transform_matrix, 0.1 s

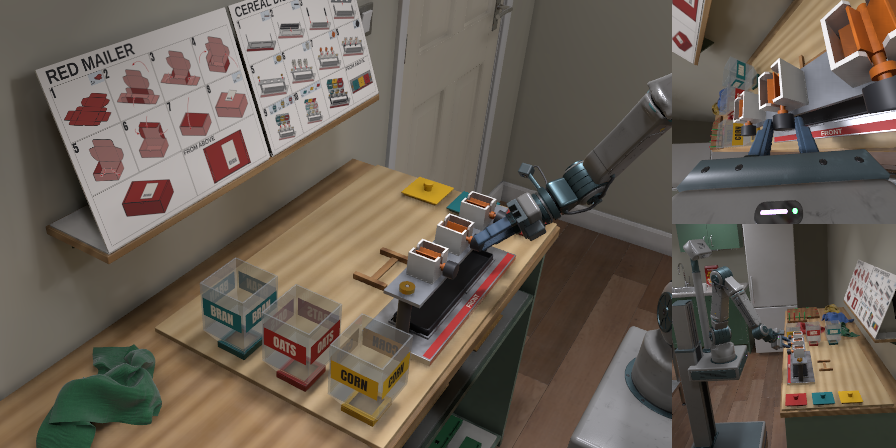R 467 -65 174, 61 57 -55, 2 -70 -71, 31. Base. Camera 52 1110 967, 46 -71 -54, -82 -56 4
matrix: 0.794 0.017 0.608 0.467 -0.423 -0.704 0.571 -0.065 0.438 -0.710 -0.552 0.174; gripper: 0.031
base: 0.000 0.000 0.000

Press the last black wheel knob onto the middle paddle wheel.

matrix: 0.796 0.016 0.606 0.468 -0.422 -0.703 0.572 -0.065 0.435 -0.711 -0.553 0.174; gripper: 0.021
